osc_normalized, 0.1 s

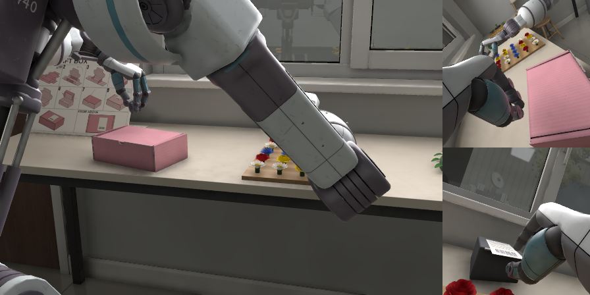R 946 -124 838, 69 32 -65, 69 -3 72, 14, tips 22 34 153, 23 82 155, 9 55 93. L 706 343 893, 3 -17 -98, -17 97 -17, 0, tips 21 -50 153, 30 -64 155, 6 -63 154. Base. Camera -542 -617 1199, 85 45 -28, 46 -89 -2

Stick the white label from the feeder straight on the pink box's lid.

[0.047, 0.022, -0.001, 0.000, 0.000, 0.000, 0.77, 0.000, 0.000, 0.000, 0.000, 0.000, 0.000, 0.000, 0.000, 0.000, 0.000, 0.000, 0.000, 0.000, 0.000, 0.000, 1.00, -0.003, 0.022, 0.010, 0.003, -0.013, 0.007, 0.000, -0.007, 0.006, 0.000, 0.000, 0.000]
